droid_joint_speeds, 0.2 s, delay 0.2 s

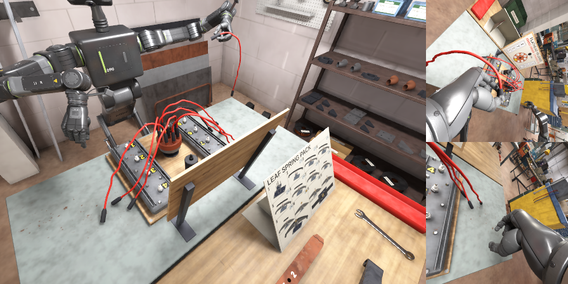R joints 95 57 -87 115 57 -101 79, 466 -310 213, -9 -15 -98, 87 -50 0, 17, tips 15 24 125, 15 70 126, 6 43 74, -10 40 66, -22 39 60. L joints 122 92 -89 86 136 -82 71, 383 428 452, 10 -99 -13, -77 -16 62, 2, tips 18 -35 123, 16 -59 126, 7 -45 63, -10 -43 56, -22 -42 51. Torso joints 326. Base. Camera 1198 -337 764, -53 50 -68, 66 75 5

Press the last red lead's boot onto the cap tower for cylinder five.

[0.00, 0.00, 0.00, 0.00, 0.00, 0.00, 0.00, 0.82, 0.000, 0.000, 0.000, 0.000, 0.000, 0.000, 0.000, 0.000, 0.000, 0.000, 0.000, 0.000, 0.000, 0.000, 0.000, -0.23, -0.04, 0.01, 0.90, -0.86, 0.69, 0.70, 1.00, 0.000, 0.000, 0.000, 0.000, 0.000, 0.000, 0.000, 0.000, 0.000, 0.000, 0.000, 0.000, 0.000, 0.000, 0.000, 0.000, 0.000, 0.000, 0.00]
